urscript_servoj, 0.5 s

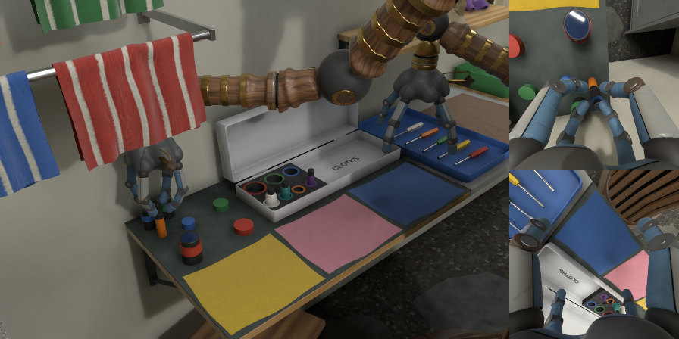R joints -20 -9 -8 124 -1 -115 -63, 402 -64 951, 0 0 -100, 0 100 0, 195, tips 0 -110 179, 109 0 179, 0 109 179, -109 0 179. L joints -5 36 57 68 -34 -87 -97, 660 560 877, -3 10 -99, -62 78 10, 37, tips 0 28 179, 29 0 179, 0 -28 179, -28 0 179. Torso joints 567. Base. Camera -261 929 1541, 70 -50 -52, -60 -80 -5
servoj([-0.3519, -0.1556, -0.1373, 2.1637, -0.0246, -2.0083, -1.0935]) # right
rq_move(0) # right
set_thumb([0.000, -0.110, 0.179]) # right
set_index([0.109, 0.000, 0.179]) # right
set_middle([0.000, 0.109, 0.179]) # right
set_ring([-0.109, 0.000, 0.179]) # right
servoj([-0.0918, 0.6268, 0.9887, 1.1954, -0.6018, -1.5250, -1.6975]) # left
rq_move(207) # left
set_thumb([0.000, 0.028, 0.179]) # left
set_index([0.029, 0.000, 0.179]) # left
set_middle([0.000, -0.028, 0.179]) # left
set_ring([-0.028, 0.000, 0.179]) # left
set_torso([0.567])
set_base([0.000, 0.000, 0.0000])

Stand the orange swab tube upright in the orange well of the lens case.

servoj([-0.1073, 0.6442, 1.0631, 1.1686, -0.6194, -1.4661, -1.4484]) # left
set_ring([-0.027, 0.000, 0.178]) # left
set_base([0.000, 0.000, -0.0003])
